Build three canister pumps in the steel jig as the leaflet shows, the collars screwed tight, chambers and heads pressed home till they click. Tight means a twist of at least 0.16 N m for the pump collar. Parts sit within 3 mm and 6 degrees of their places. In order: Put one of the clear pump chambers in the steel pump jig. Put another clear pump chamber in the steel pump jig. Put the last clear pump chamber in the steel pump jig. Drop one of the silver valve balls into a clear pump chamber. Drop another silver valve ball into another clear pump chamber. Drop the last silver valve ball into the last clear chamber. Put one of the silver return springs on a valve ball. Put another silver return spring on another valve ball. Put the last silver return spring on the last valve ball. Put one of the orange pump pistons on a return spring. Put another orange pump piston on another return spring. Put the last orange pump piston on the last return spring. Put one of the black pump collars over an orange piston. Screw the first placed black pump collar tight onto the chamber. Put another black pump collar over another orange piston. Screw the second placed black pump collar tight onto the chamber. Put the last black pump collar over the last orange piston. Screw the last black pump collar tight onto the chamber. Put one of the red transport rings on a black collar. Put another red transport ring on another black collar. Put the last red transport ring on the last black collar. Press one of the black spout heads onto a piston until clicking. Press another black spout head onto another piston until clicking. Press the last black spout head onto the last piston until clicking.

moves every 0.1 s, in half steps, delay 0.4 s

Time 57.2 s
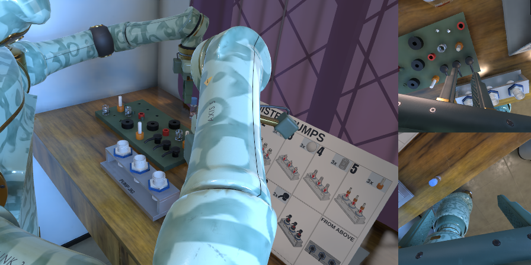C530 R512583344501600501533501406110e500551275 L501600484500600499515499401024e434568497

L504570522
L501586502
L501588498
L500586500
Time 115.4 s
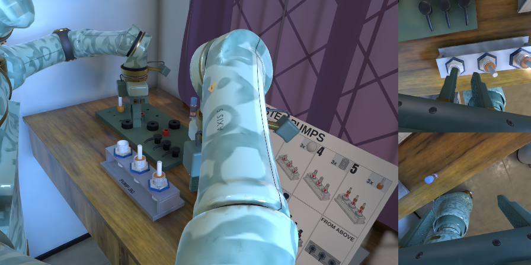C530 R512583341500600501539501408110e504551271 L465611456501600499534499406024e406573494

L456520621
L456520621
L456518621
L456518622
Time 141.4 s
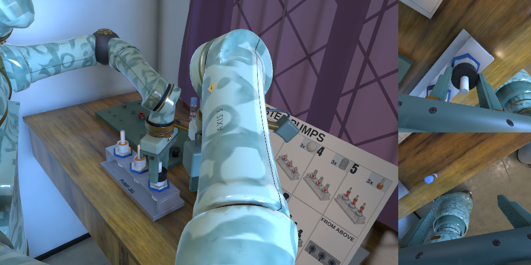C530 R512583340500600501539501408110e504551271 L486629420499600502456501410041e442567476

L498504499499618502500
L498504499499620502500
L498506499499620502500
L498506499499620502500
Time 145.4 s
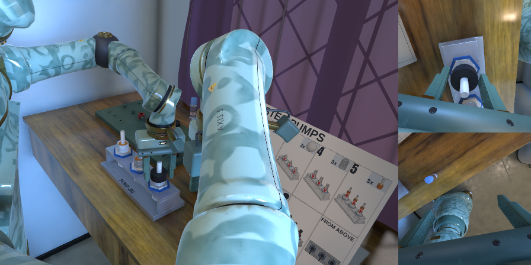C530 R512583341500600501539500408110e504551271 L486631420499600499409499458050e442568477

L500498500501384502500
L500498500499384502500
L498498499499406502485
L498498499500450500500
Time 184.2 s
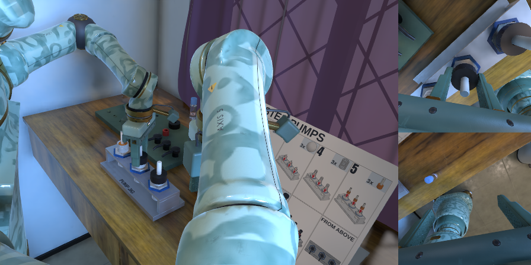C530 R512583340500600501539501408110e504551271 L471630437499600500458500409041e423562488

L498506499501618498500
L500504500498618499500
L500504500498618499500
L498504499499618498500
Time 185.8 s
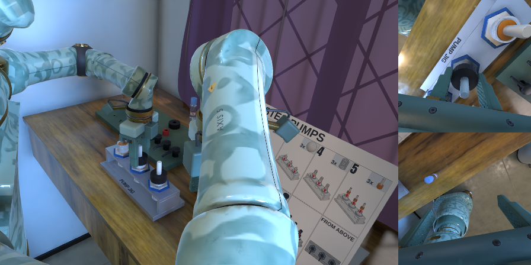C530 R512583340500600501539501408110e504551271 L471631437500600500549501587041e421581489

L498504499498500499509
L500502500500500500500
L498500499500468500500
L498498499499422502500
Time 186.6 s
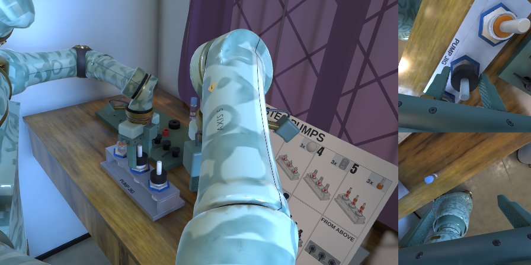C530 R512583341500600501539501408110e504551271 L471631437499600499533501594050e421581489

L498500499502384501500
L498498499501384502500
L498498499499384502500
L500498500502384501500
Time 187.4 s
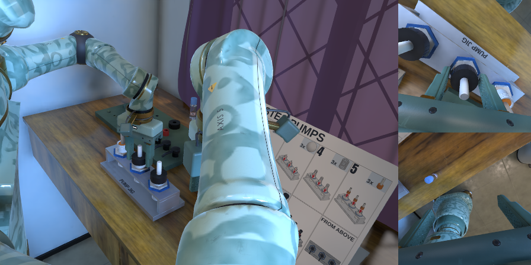C530 R512583341500600501539501408110e504551271 L471631437499600499406500534050e421572489

L498498499501384502500
L500498500501384502500
L500498500502384501500
L500498500502386501500
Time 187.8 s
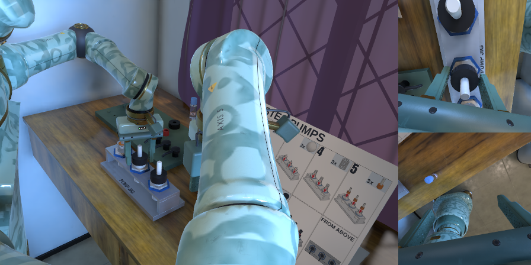C530 R512583341500600501539500408110e504551271 L471632437499600498417498444050e422566489

L498498499501386502500
L499500498499384502500
L499500498501384502500
L498498499502386501485
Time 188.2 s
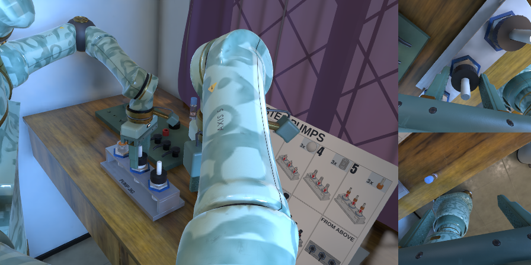C530 R512583341500600501539500408110e504551271 L471631437499600499476499403050e422562489

L500498500502418501500
L500498500500460500500
L500500500
L498502499
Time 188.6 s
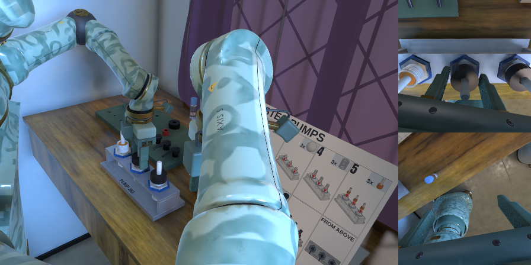C530 R512583341500600501539500408110e504551271 L471631437499600499555500417050e423557487

L498504499500500500494
L500506500
hold
L498506499500502500500
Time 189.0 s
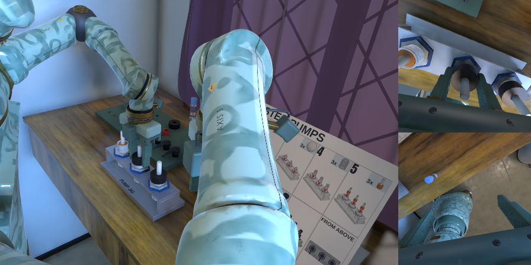C530 R512583341500600501539501408110e504551271 L471631437499600499576500435040e424554487

L498506499500532500500
L498506501500576500500
L500506500498604499500
L500506500498612499500
L500506500499612498500
L498504499499612498500
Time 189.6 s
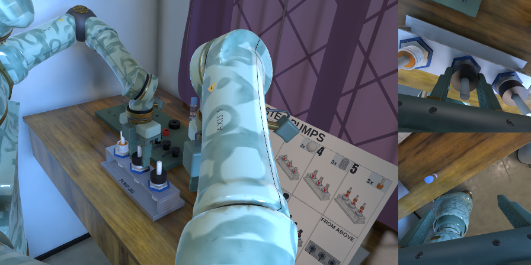C530 R512583340500600501539501408110e504551271 L471631437499600499571500429040e424555487

L498504499501614498500
L500506500500614500500
L500506500500612500500
L500504500498612499500
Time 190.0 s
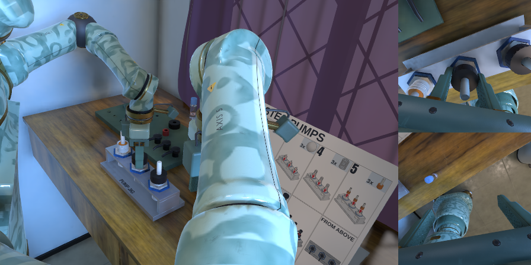C530 R512583340500600501539501408110e504551271 L471632437499600500503500400040e423560488

L498504499499612498500
L498504499499614498500
L498506499499614498500
L498506499501614498500
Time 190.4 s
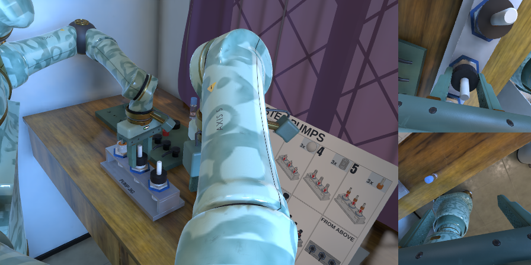C530 R512583340500600501539501408110e504551271 L471632437499600501430500428040e423564489

L498506499501614498500
L499506498498612499500
L499504498498614499500
L498504499499614498500
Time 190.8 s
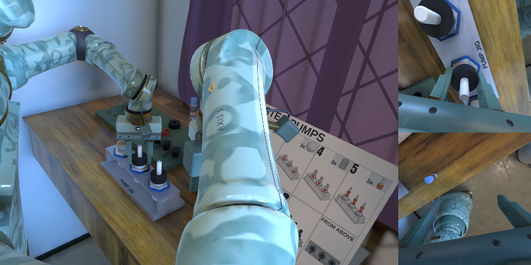C530 R512583340500600501539501408110e504551271 L471632437501600500401501510040e421571489

L498504499499612498500
L498506499499612498500
L498504499499614498500
L498504499500612500500
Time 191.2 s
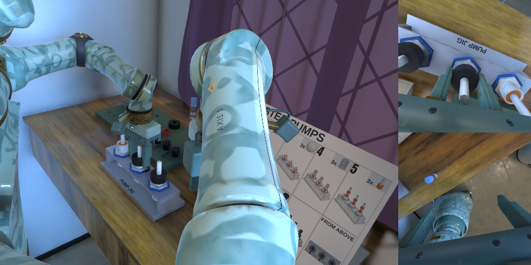C530 R512583341500600501539501408110e504551271 L471632437500600499430501572040e421574489

L498504499500582500500
L498504499498540499500
hold
hold
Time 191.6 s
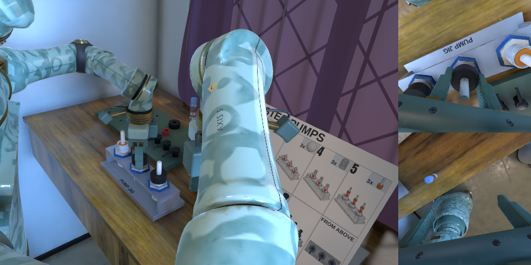C530 R512583340500600501539501408110e504551271 L471632437500600499512501599040e421580489

L498504499500524500500
L498504499500546500500
L498504499498556499500
L498504499498554499500
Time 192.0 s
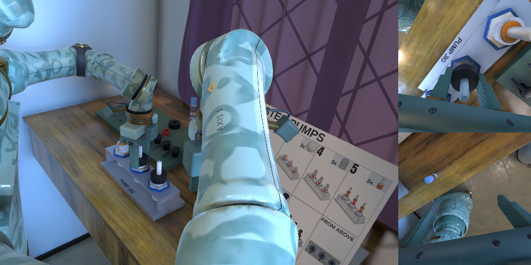C530 R512583340500600501539501408110e504551271 L471632437500600499538501592040e421581489

L498504499500536500500
L498504499500516500500
hold
hold
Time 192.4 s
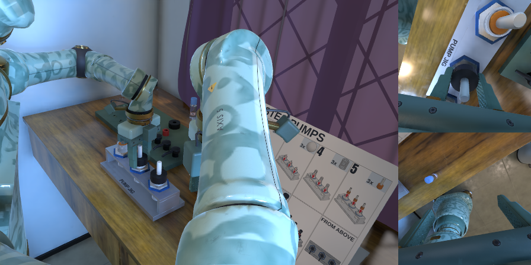C530 R512583340500600501539501408110e504551271 L471632437500600499560501580040e421583489

L498504499500520500500
L498504499500536500500
L498504499500530500500
hold
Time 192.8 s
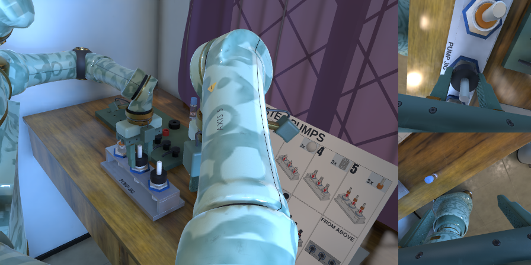C530 R512583341500600501539501408110e504551271 L471632437500600499572501570040e421584488

hold
L498504499498518499500
L498504499498530499500
L498504499500524500500
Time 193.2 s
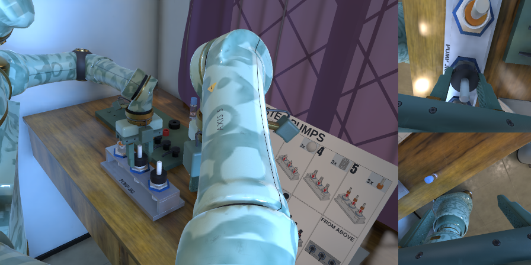C530 R512583340500600501539501408110e504551271 L471632437500600499582500558040e421585488

hold
hold
L500500500500500500500
hold
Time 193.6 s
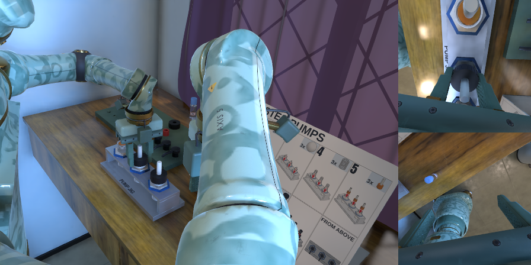C530 R512583340500600501539501408110e504551271 L471632437500600499587500549040e420585488

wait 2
L500500500500500500514
hold
L498498499
L498488499500504500500
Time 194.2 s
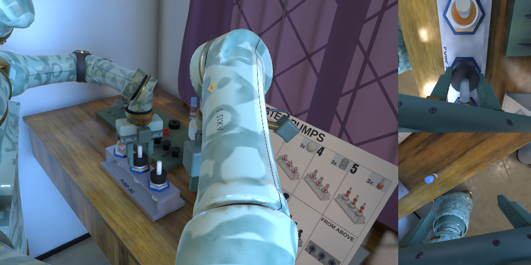C530 R512583341500600501539501408110e504551271 L471632437500600499589500546040e420586488

L498474499
L498456499
L498442499
L498434499
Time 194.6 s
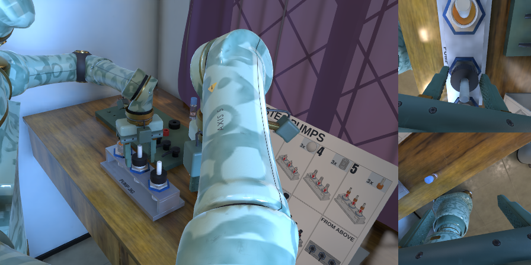C530 R512583341500600501539501408110e504551271 L471632437500600499589501546054e421586488

L499434502
L506442521500492500500
L516458546500480500500
L518476553499458502500
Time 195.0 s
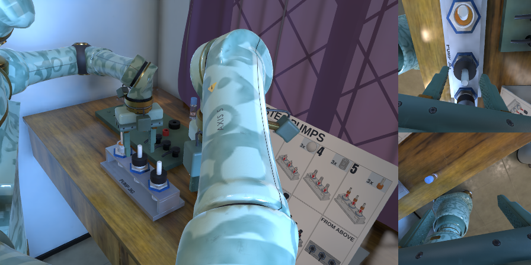C530 R512583341500600501539500408110e504551271 L471621437500600499590500544054e422578489

L516492546500436500500
L517502547502424501500
L520506558502420501500
L521508569502420501500
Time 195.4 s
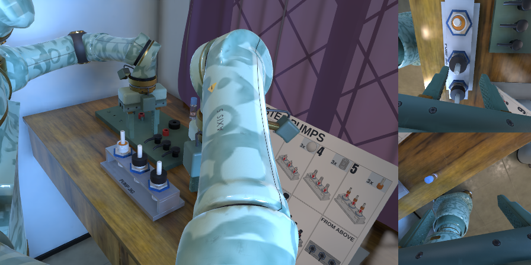C530 R512583341500600501539500408110e504551271 L474611444500600498582501558054e419571490

L521512571500422500500
L520512573501422498500
L521512571502422499500
L519512570502422501500
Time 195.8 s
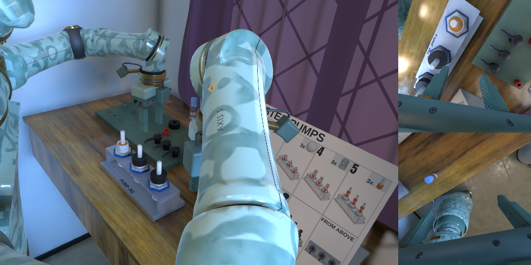C530 R512583340500600501539501408110e504551271 L477612454500600499545501589054e417569491

L517514570502422501500
L516516572502422499500
L515518571501422498500
L514518573500422500500
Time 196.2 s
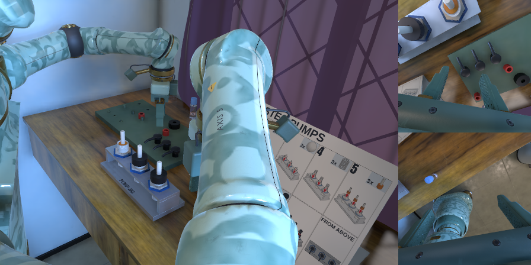C530 R512583341500600501539501408110e504551271 L482615468500600500490500599054e414568492

L512518572500422500500
L512516572502422501500
L510518574502422501500
L509516569502424501500e516496494
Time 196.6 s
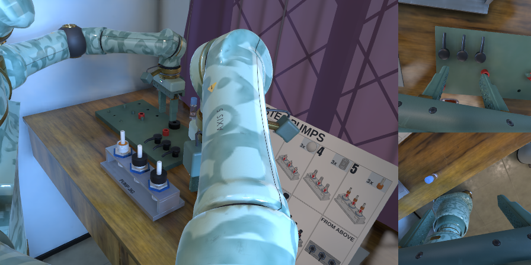C530 R512583341500600501539501408110e504551271 L486619485500600499432500573054e414569492

L507516567502422499500e516496494
L508514557502422499500e519496493
L505514545501424498500
L505524545500442500500
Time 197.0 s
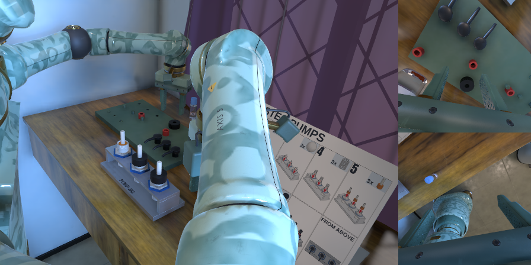C530 R512583341500600501539501408110e504551271 L488623499499600499405499532054e417569491

L505538554502466501500
L505552541502484501500
L501554517
L499542502
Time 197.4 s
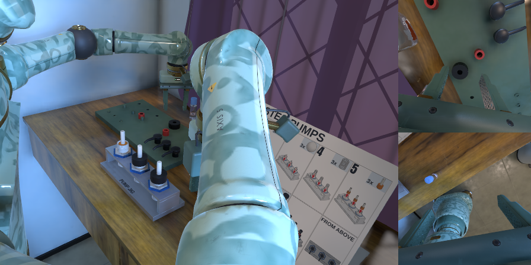C530 R512583340500600501539500408110e504551271 L490627512500600499404499474054e422569489

L501528498501502498500
L501514498
hold
hold
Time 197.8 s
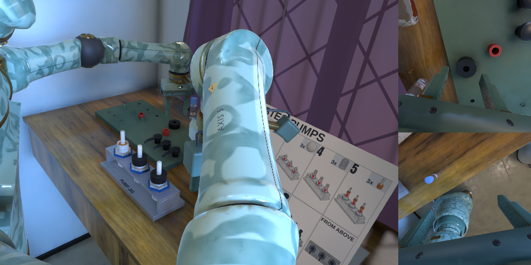C530 R512583341500600501539500408110e504551271 L491636517499600500406499466054e426573487

hold
L496502501
L491510502
L491524502
L496534499
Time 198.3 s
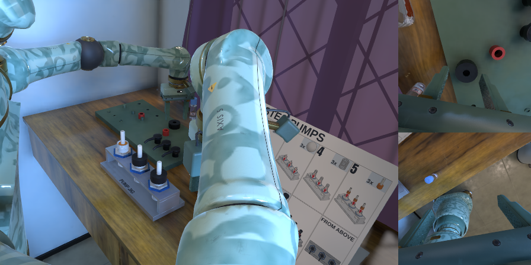C530 R512583341500600501539501408110e504551271 L491639517500600500406500467054e426575487

L499530498
L500518500
hold
hold
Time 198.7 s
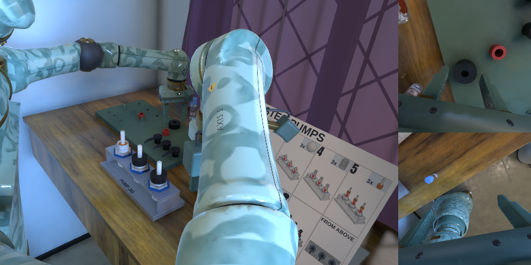C530 R512583341500600501539501408110e504551271 L490643517500600500406500467054e425576488

hold
L500498500500500500460
L498498499500500500460
L499498498500500500460
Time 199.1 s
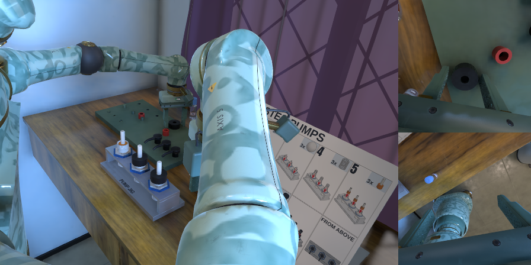C530 R512583341500600501539501408110e504551271 L490646517500600500406500467054e425579487

L498498499500500500490
L500498500500500500490
L500500500501500498490
hold
L498498499500500500500
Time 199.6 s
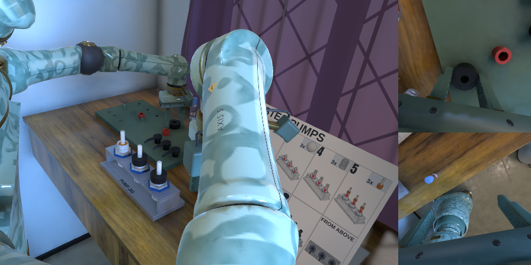C530 R512583341500600501539501408110e504551271 L490646517500600500406500467041e425579487

hold
hold
hold
L500490500
L500478500
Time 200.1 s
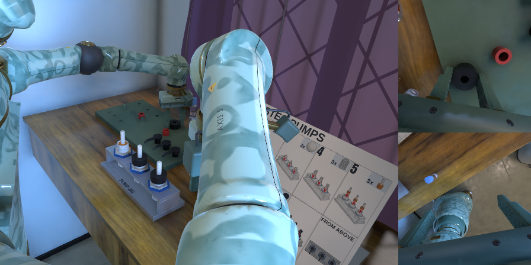C530 R512583341500600501539501408110e504551271 L490646517500600500406500467041e425579487

L498466499
L495458494500498500500
L486446475500492500500e466464515
L476438453500480500500
